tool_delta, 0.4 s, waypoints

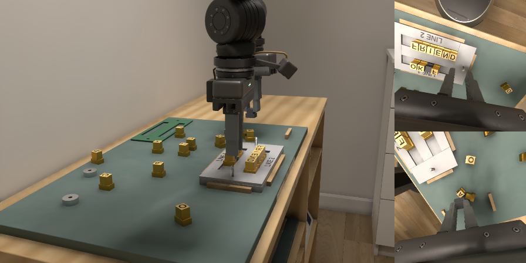R 120 208 914, 5 100 -2, -84 5 53, 15. L 58 220 662, -1 100 0, -30 0 -95, 23. Base. Camera 307, -1 28 96, 100 3 0

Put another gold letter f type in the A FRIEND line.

R583443505506499484485 L484557503501500590500
